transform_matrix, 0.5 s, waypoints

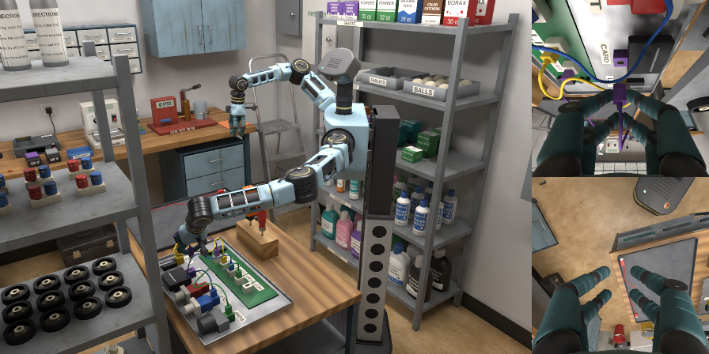R 521 -180 290, 8 4 -100, -44 90 0, 26, tips 18 -21 131, 19 21 131, -19 21 131, -19 -21 131. L 541 518 131, 38 -43 -82, 76 65 1, 10, tips 19 12 129, 19 -14 130, -19 -4 131, -19 5 130. Base. Camera 109 1639 884, 14 -90 -40, -99 -14 -2
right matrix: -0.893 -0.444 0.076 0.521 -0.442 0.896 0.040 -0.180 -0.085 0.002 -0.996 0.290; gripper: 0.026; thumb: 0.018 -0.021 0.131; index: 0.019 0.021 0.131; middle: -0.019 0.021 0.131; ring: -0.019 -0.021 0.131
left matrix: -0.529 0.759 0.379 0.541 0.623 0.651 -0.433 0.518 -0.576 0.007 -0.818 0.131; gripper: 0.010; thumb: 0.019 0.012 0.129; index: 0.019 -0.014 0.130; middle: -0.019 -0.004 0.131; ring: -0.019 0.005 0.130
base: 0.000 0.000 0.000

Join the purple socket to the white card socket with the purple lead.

right matrix: -0.893 -0.444 0.075 0.521 -0.442 0.896 0.040 -0.179 -0.085 0.002 -0.996 0.290
left matrix: -0.530 0.758 0.381 0.547 0.623 0.653 -0.431 0.513 -0.575 0.009 -0.818 0.101; gripper: 0.000; thumb: 0.019 -0.016 0.113; index: 0.019 0.031 0.089; middle: -0.019 0.038 0.088; ring: -0.019 -0.036 0.090
